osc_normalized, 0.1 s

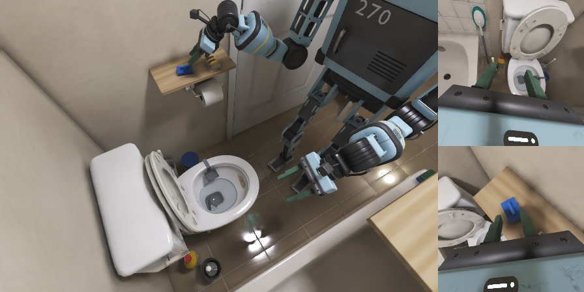R 431 -472 952, 47 -45 -76, -69 -72 1, 38. L 521 112 882, 70 -33 -64, -43 -90 -1, 60. Base. Camera 805 150 1505, -31 -39 -87, -77 64 -1

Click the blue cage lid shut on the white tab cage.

[0.000, 0.000, 0.000, 0.000, 0.000, 0.000, 0.31, 0.000, 0.000, 0.000, 0.000, 0.000, 0.000, -0.09, 0.000, 0.000, 0.000]
